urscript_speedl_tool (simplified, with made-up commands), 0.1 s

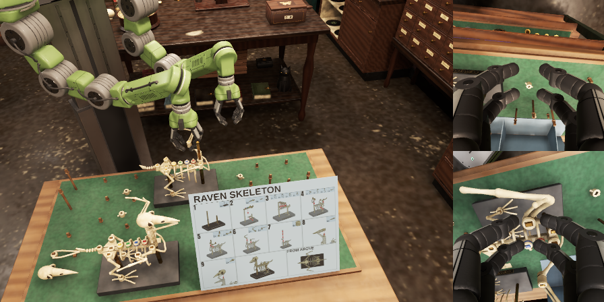R -168 781 868, 1 100 -4, 100 -1 -5, 25, tips 18 -19 146, 18 22 146, -18 13 146, -18 -13 146. L -20 797 1024, 4 98 -20, 98 0 19, 24, tips 18 20 147, 18 -20 146, -18 -19 146, -18 19 146. Base. Camera 979, -3 69 73, 100 4 0

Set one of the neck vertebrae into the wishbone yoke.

right: speedl(in_tool([0.000, 0.000, 0.000, 0.00, 0.00, 0.00]), a=5)
right: rq_move(200)
right: set_thumb([0.000, 0.000, 0.000])
right: set_index([0.000, -0.014, 0.000])
right: set_middle([0.000, 0.000, 0.000])
right: set_ring([0.000, 0.000, 0.000])
left: speedl(in_tool([0.000, 0.000, 0.000, 0.00, 0.00, 0.00]), a=5)
left: rq_move(207)
left: set_thumb([0.000, 0.000, 0.000])
left: set_index([0.000, 0.000, 0.000])
left: set_middle([0.000, 0.000, 0.000])
left: set_ring([0.000, 0.000, 0.000])
set_base([0.000, 0.000, 0.00])
